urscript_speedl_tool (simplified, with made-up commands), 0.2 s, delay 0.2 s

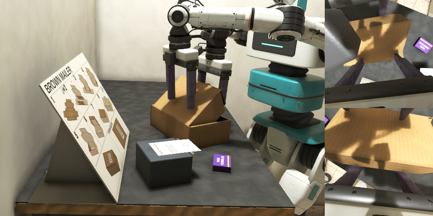R 176 344 1123, -3 100 -2, -50 0 86, 99. L 70 298 1030, 7 100 5, 50 0 -87, 100. Camera 1282, 1 30 95, 100 -4 0

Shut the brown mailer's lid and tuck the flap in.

right: speedl(in_tool([0.000, 0.000, 0.000, 0.00, 0.00, 0.00]), a=5)
right: rq_move(57)
left: speedl(in_tool([0.047, 0.002, 0.066, 0.00, 0.00, 0.00]), a=5)
left: rq_move(55)
